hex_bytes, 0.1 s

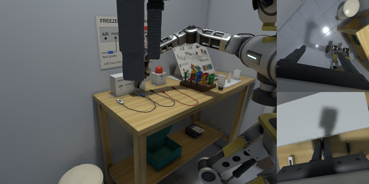R -13 326 939, -22 93 29, 81 1 59, 9. L 10 37 215, 0 100 0, 25 0 97, 110. Base. Camera 382, -1 37 93, 100 2 0

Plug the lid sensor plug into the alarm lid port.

81B80280B800800800FEC800800800800800800000800800800
